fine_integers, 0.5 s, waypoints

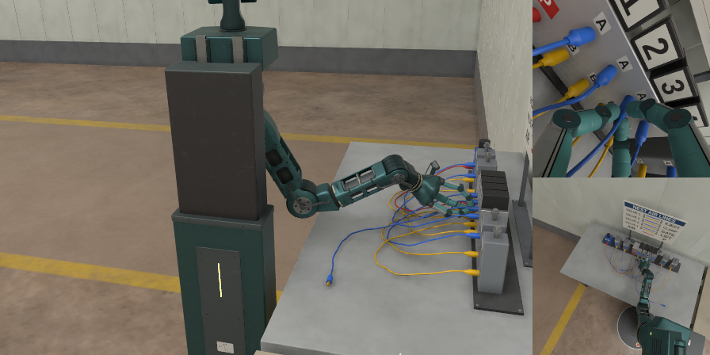R 227 -590 101, 0 -92 -40, -86 -20 46, 7, tips 0 -11 151, 13 8 152, -8 5 151. Base. Camera -1352 -497 874, 87 27 -40, 28 -96 -4
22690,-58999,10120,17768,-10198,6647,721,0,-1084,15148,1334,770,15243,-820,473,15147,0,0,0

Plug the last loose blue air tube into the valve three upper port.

22702,-57447,11038,17788,-10215,6638,3327,0,-2366,15243,2100,1224,15256,-2251,1349,15250,-1,0,6
